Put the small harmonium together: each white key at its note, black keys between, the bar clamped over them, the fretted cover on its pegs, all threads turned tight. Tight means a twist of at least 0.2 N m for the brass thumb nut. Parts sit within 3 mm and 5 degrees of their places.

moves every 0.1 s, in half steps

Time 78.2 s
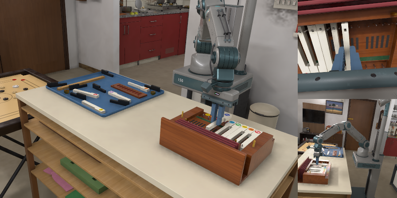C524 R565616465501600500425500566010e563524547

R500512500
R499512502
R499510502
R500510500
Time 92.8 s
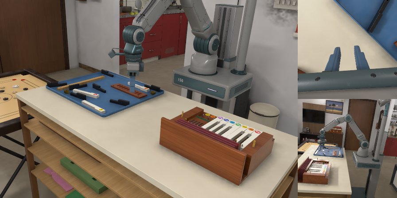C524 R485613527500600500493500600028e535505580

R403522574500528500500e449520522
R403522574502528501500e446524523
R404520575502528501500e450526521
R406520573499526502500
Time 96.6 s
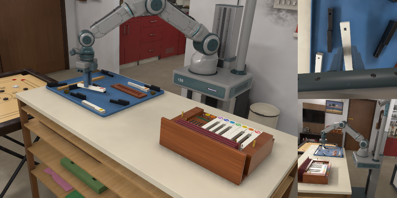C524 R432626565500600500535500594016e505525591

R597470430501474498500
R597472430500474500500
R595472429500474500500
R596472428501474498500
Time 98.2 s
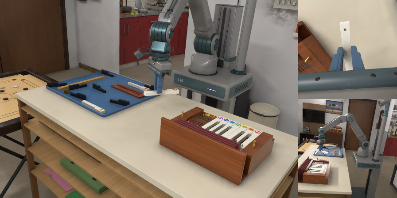C524 R517605503500600501456499590016e547503573

R597500426498474499500
R599502427500472500500
R599500427500472500500
R599500427500472500500
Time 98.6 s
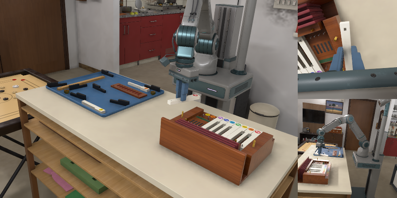C524 R535605489500600501441499581016e554507565

R598500429500474500500
R582514440498478499500
R558532458498484499500
R531540477500490500500
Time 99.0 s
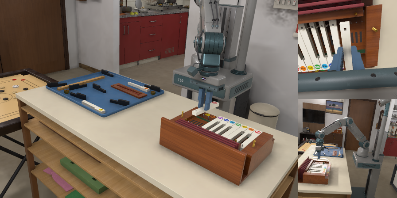C524 R556608475500600501426500568016e560514555

R510534492
R501520498
hold
hold
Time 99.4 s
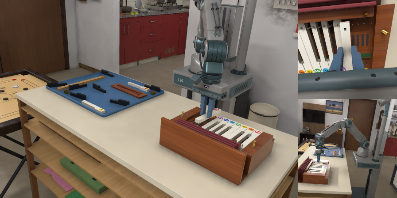C524 R557613473500600501425500566016e560517553

hold
R499500502
R497502501
R498504499
R498506499
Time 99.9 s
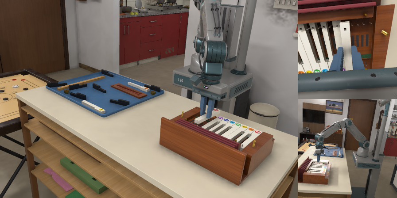C524 R557614473500600501425500566016e560517553

R498508499
R497510498
R497512498
R498512499
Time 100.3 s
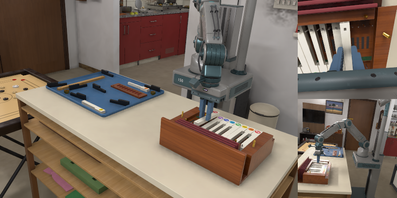C524 R557616473500600501425500566016e560518552

R500510500
R500500500
hold
hold
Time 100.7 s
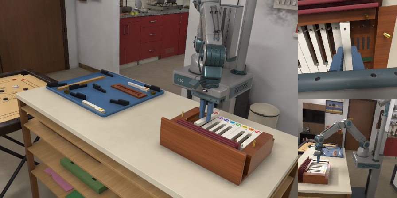C524 R557617473500600501425500566016e560518552

hold
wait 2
R500496500
R500494500
R500490500
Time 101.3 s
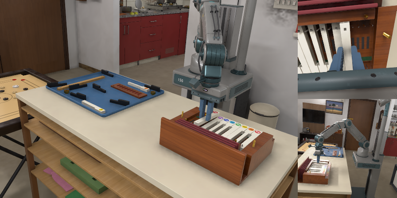C524 R557616473500600501425500566016e560518552

R502488501
R502490501
R502494501
hold
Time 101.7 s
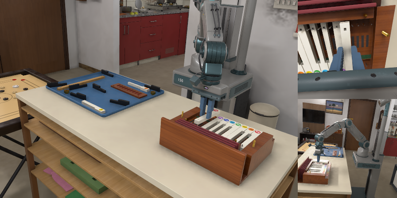C524 R557614473500600501425500566016e560517553

hold
hold
R499500502501500498500
R499502502502500497500
R499504502505500496500
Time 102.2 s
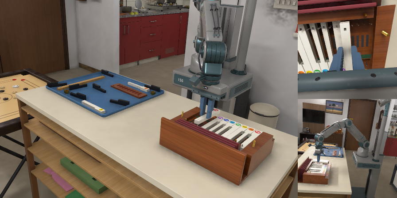C524 R557614473501600502425500566016e559518552

R500506500507500497500
R500508500505500496500
R500508500
R499510502500500500500
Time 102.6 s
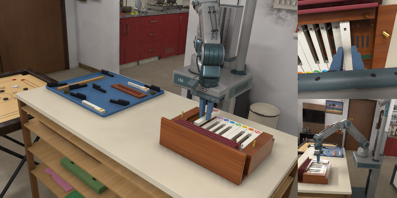C524 R557616473504600505425500566016e558520551

R500512500
R500512500
R500510500
R502508501
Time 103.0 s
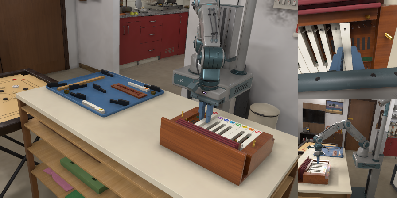C524 R557618473504600505425499566016e558521550

R500508500
R500510500
R500510500
R500508500
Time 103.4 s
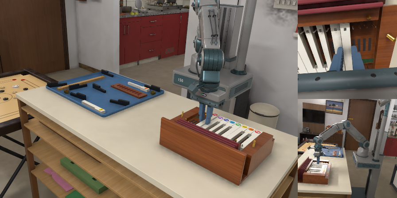C524 R557620473503600505425500566016e558522550

R500500500
hold
hold
hold
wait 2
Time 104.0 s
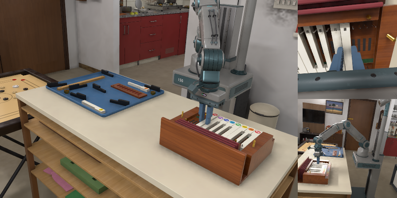C524 R557620473503600505425499566016e558522550

R499500502500500500510
R499500502500500500504
R500500500
hold
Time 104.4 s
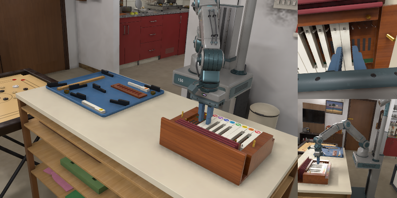C524 R557620473503600505425499566020e558522550

R500494500
R500480500
R498460508500502500500
R491440518500506500500
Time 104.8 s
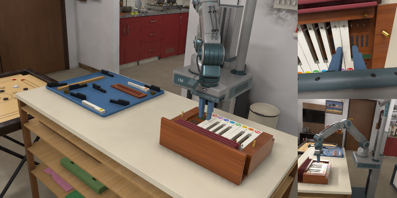C524 R557614474503600505426499567020e559519551

R477446545500516500500
R460472581500530500500
R447492606500538500503
R444498614499540502500
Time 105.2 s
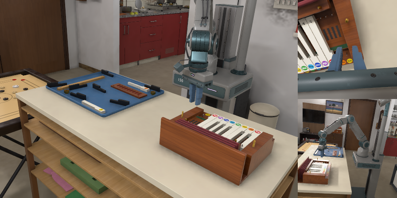C524 R549608489504600504440499580020e557507564

R444500614499540502500
R447500613500538500500
R444502614500538500500
R444504614499540502500
